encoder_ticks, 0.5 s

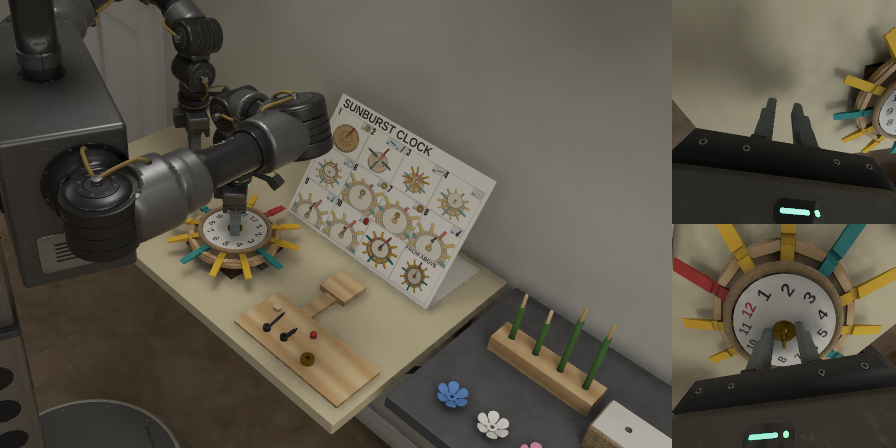R joints 92 -15 -112 91 -68 1 41, 402 83 63, 0 0 -100, -42 -91 0, 31. L joints 99 50 -118 129 -70 -8 -20, 391 321 98, 0 0 -100, -11 -99 0, 22. Torso joints 753. Base. Camera -76 -1122 1138, 40 66 -63, 89 -44 10
3089,1874,775,3081,1277,2060,2509,31,3174,2615,710,3521,1250,1954,1825,22,753,0,0,2048

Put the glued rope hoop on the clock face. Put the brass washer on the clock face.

3089,1874,774,3081,1277,2058,2510,42,3174,2615,710,3521,1250,1954,1825,22,753,0,0,2048
